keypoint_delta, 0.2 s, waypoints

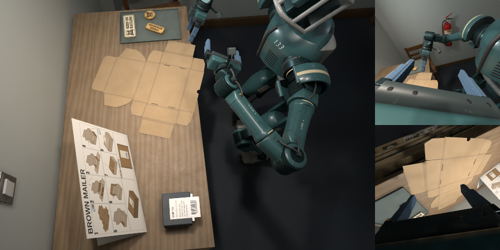R 8 1077 953, -41 82 -39, 7 -39 -92, 110. L 125 881 705, 2 29 96, 91 38 -14, 110. Base. Camera 2083, 0 91 41, 100 0 0

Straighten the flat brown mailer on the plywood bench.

R500500500 L486492493471391543451482471 B500500500
